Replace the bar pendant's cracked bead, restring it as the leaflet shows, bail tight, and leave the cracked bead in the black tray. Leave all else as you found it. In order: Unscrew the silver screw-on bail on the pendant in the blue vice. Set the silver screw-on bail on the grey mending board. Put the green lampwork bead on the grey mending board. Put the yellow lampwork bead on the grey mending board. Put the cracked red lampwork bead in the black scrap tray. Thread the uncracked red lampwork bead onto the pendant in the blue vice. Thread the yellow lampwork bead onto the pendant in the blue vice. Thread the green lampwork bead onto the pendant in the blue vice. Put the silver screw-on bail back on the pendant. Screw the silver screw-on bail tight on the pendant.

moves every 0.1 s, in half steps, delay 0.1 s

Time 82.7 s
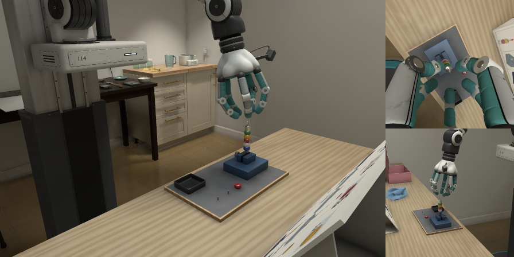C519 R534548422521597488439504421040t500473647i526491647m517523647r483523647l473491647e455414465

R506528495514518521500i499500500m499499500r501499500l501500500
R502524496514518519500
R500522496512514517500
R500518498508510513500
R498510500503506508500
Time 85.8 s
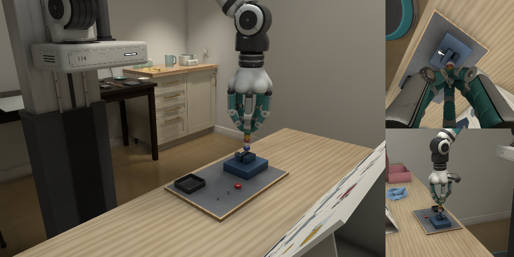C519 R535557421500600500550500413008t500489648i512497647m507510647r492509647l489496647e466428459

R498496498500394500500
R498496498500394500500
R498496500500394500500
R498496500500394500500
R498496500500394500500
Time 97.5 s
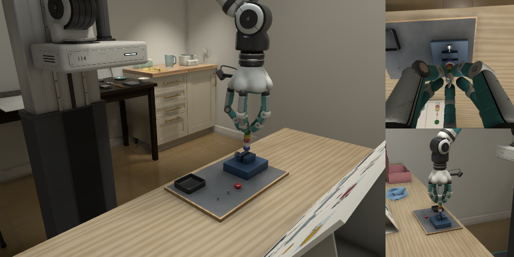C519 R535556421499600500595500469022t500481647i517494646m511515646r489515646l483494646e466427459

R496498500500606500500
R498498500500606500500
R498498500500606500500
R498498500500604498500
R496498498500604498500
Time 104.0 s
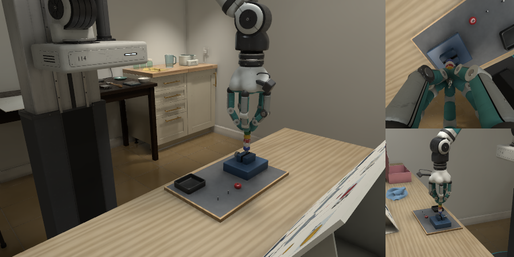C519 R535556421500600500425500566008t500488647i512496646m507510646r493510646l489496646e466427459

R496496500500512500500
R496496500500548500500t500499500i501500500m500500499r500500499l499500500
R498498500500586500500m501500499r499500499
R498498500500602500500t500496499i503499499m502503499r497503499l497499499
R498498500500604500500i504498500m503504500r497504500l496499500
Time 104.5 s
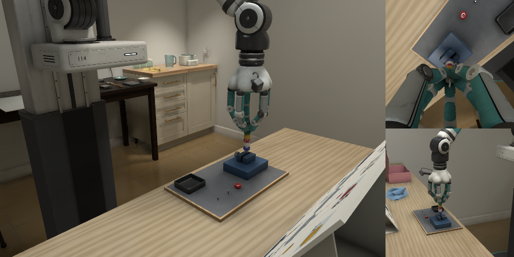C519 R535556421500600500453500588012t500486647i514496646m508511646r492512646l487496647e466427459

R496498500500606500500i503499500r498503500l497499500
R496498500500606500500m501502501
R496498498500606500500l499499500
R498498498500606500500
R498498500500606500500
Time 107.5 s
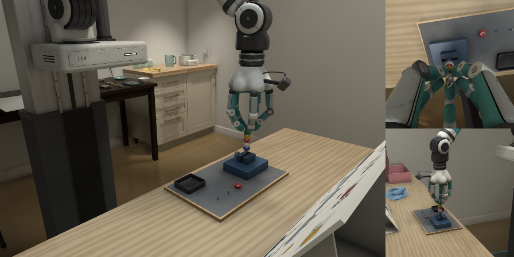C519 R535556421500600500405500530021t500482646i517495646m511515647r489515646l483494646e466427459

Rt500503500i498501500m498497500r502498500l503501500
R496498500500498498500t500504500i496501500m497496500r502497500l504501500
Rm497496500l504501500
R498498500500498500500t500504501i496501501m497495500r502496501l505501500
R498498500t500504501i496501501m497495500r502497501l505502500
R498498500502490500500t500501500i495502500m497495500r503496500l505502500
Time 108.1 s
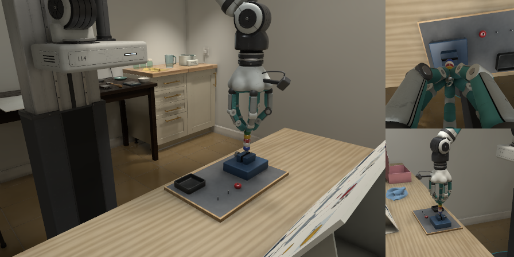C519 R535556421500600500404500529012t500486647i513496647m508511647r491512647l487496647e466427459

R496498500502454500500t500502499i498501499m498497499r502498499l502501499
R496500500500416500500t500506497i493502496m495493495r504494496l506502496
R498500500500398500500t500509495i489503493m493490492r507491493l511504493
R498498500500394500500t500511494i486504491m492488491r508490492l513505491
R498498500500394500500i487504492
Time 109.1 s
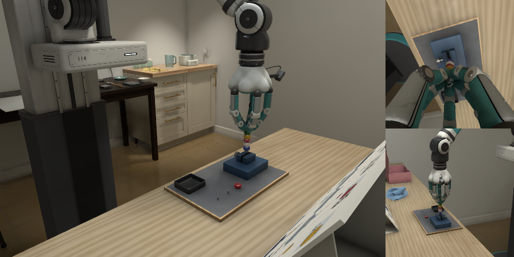C519 R535556421500600500467500406008t500488647i511497647m506510647r493510646l489496646e466427459

R498498500500396500500
R498498500500396500500
R498496500502394500500
R496496498502394500500
R496498498500394500500
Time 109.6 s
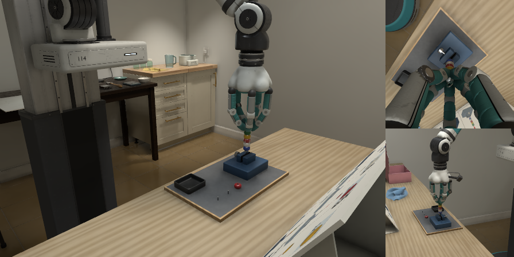C519 R535556421500600500561500421008t500488647i511497647m506510647r493510647l488496647e466427459

R498498500500394500500
R498498500500394500500i487502493m493487492l512505493
R498498500500394500500
R498496500500394500500
R496498500500394500500
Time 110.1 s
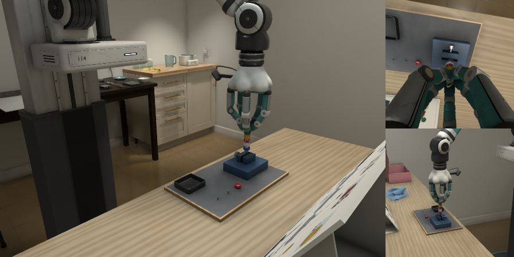C519 R535556421500600500600500508008t500488647i511496647m507510647r493510646l488496647e466427459

R496498500500394500500
R496498500500394500500
R498498500500394500500
R498498500500394500500
R498498500500394500500
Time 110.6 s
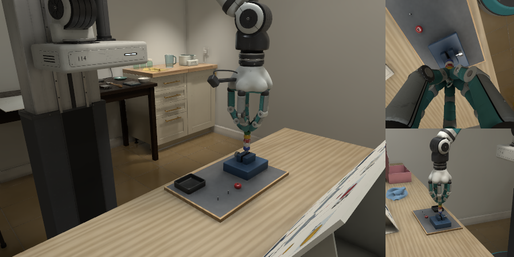C519 R535556421499600500548500588008t500488647i511496647m507509647r493510646l488496647e466427459

R496498498500394498500i488504492m492488491r506491494l513504492
R496498498500394498500
R498498500500394500500
R498496500500396500500
R498496500500422500500
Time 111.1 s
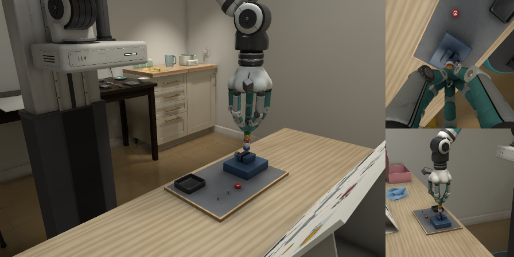C519 R535556421500600500452500588008t500488647i511496646m507509647r493510646l489496647e466427459

R498498500500464500500
hold
hold
Rt500507496i491503495m494491494r504493496l509503495
R498496500500502500500t500502499i497501499m498497499r501498499l503501499
R498496500500504500500t500499500i501500500m500501500r500501500l499500500
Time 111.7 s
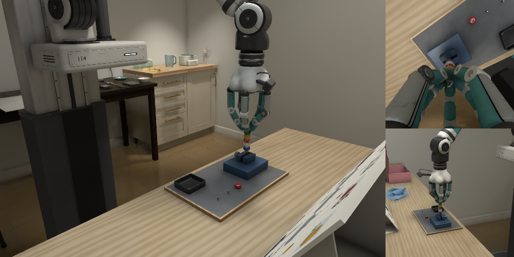C519 R535556421500600500425500566008t500488647i512496646m507510647r493510646l489496646e466427459

R496498498500514500500
R496498498500548500500t500499499m500500499r499500499l499500499
R496498500500584498500i501500499m500500499r499500499l499499499
R498498500500602498500t500497500i503499500m502503500r498502500l497498500
R498498500500606500500t500495500i506498499m503505499r497504500l495498500
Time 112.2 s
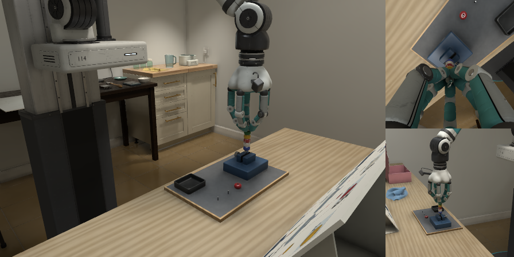C519 R535556421500600500452500588012t500486647i513496647m508511647r492511646l486496646e466427459

R498498500500606500500i504499500l496499500
R498498500500606500500t500498500m502502500r498502500
R496498498500606500500
R496498498500606500500
R496498500500604500500
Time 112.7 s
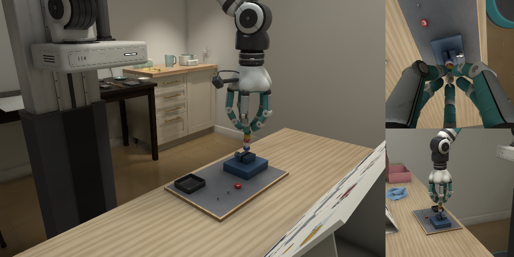C519 R535556421500600500548500588022t500481647i518494646m511515647r489515646l482494646e466427459

R498498500500604500500
R498498500500606500500
R498498500500606498500
R496498500500606498500
R496498498500606500500
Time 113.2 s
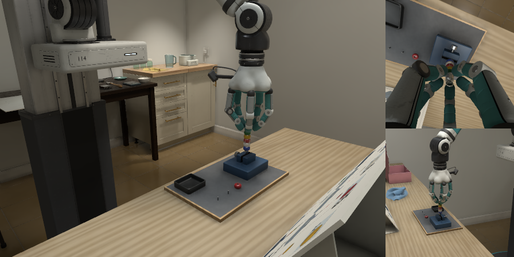C519 R535556421500600500600500508021t500481647i518494646m511515647r489515646l482494646e466427459

R498498498500604500500
R498498500500604500500
R498498500500606500500
R498498500500606500500
R496498500500606498500
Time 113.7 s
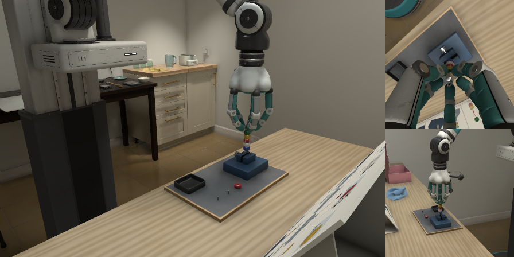C519 R535556421499600500562500421021t500481647i518494646m511515647r489515646l482494646e466427459

R496496500500606498500
R496496498500604500500
R498498498500604500500
R498500500500606500500
R498498500500606498500
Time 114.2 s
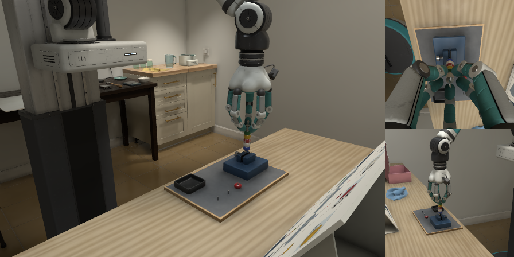C519 R535556421500600500468500405021t500481647i518494646m511515647r489515646l482494646e466427459

R496498500500606498500
R496496500500606500500
R498498500500604500500
R498498500500604500500
R498498500500606500500
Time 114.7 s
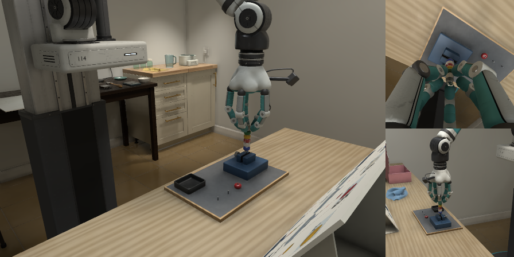C519 R535556421500600500403500475021t500481647i518494646m511515647r489515646l482494646e466427459

R498498498500578500500
R496498498500534500500
R496498500500508500500
hold
Rm499500500
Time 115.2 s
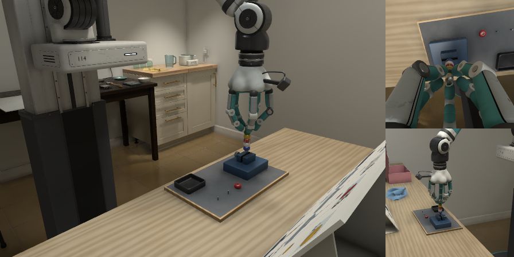C519 R535556421500600500404500530021t500481647i518494646m511515647r489515646l482494646e466427459

Rt500504500i497501500m497497500r502498500l503501500
R498496500t500505500i496501500m497496500r502497500l504501500
R498496500500498500500t500505500i496501500m497495500r502497500l504501500
Rt500505500i495501500m497495500r503496500l505501500
R498498498500498500500t500505500i495502500m496495499l505502500
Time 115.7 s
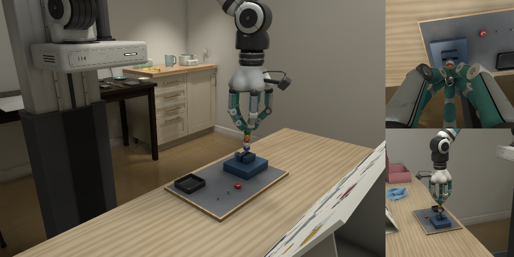C519 R535556421500600500404500529013t500486647i514495647m509511647r491512646l486495647e466427459

Rt500500499i495502500m499499499r503496500l505502500
R496498500500472498500t500502499i499501499m498497498r501499499l502501499
R496500500500430498500t500506497i495501496m495493495r504495496l506501496
R496500500500406500500t500509496i490503494m493489494r506492494l509503494
R498498500500398500500t500511494i487503492m491487492r508490493l512505492
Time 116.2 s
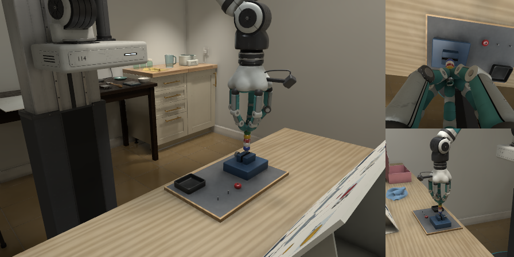C519 R535556421500600500400500495009t500488647i512496647m507511647r492510646l488496647e466427459

R498498500500396500500m492487492
R498498500500398500500i488503493
R496498500500398500500
R496498500500396500500
R498498498500396500500
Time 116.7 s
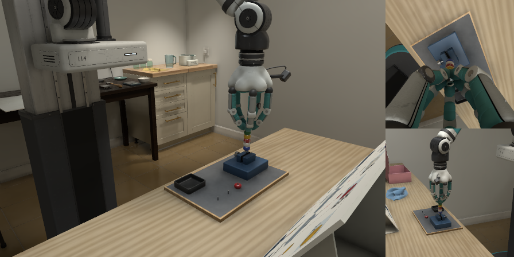C519 R535556421500600500447500415008t500489647i511497646m507510647r493510646l489496646e466427459

R498498498502398500500
R498498498502398500500
R498498500500396500500
R498498500500396500500
R498498500500398500500
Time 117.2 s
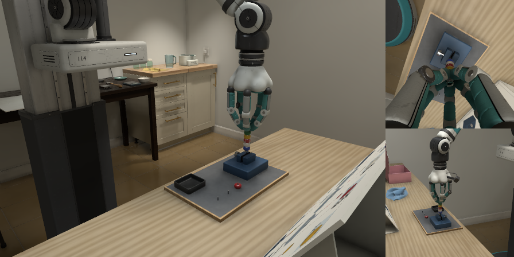C519 R535556421500600500541500409008t500489647i511497646m506510647r492510646l489496646e466427459

R498498500500398500500
R498498500500396500500i489502494m494487492l511505493
R498498500500396500500
R498498500500398500500
R498498500500398500500
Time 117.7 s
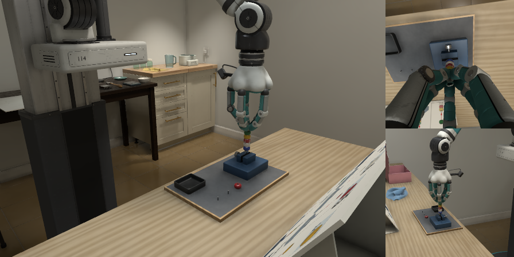C519 R535556421500600500598500481008t500488647i511496646m507510647r493510646l489496646e466427459

R496498500500398500500
R496496500500424500500
R498494500500464500500
R498494500
hold
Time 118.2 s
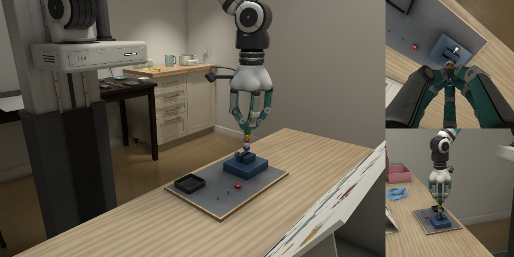C519 R535555421500600500590500544008t500488647i511496646m507510647r493510646l489496646e466427459

hold
hold
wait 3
R496500498
hold
hold
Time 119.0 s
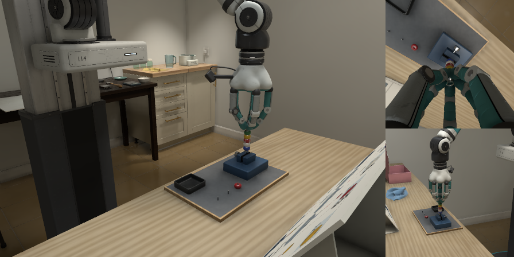C519 R535555421500600500590501543008t500488647i511496646m507510647r493510646l489496646e466427459

R498496500
R498494500
R498486500
R496480498
R492474497
R485476492500502500500
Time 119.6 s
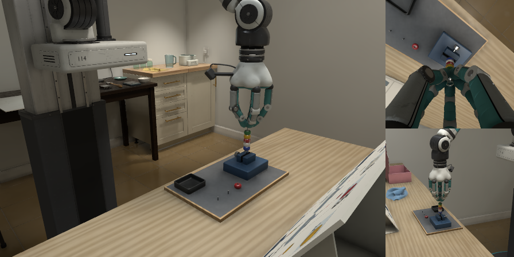C519 R535553421500600500590500543008t500488647i511496646m507510647r493510646l489496646e465426460

R471490479500512500500
R454510469500522500500
R441524458500530500500
R437532455500536500500l511503494
R439544459500538500500
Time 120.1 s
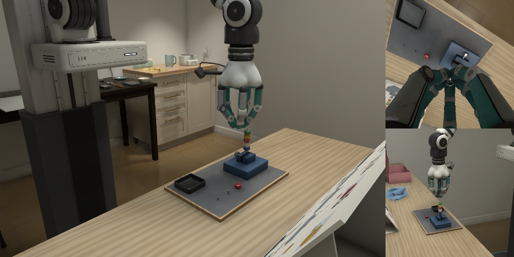C519 R526553415499600500596501530008t500488647i511496646m507510647r493510646l489496646e461423457

R448554466500538500500
R461562474500538500500
R476566485500538500500
R487568493500532500500
R494562499498522498500
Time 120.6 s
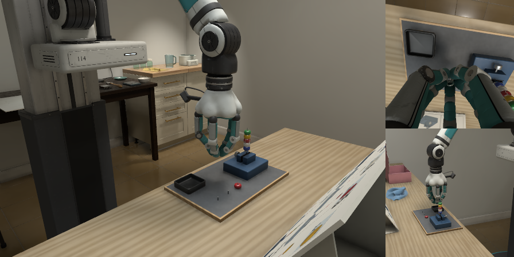C519 R514569407499600501600501494008t500488647i511496646m507510647r493510646l489496646e461430448

R496548500498512498500m492487491
R498530500
hold
R498502500
hold
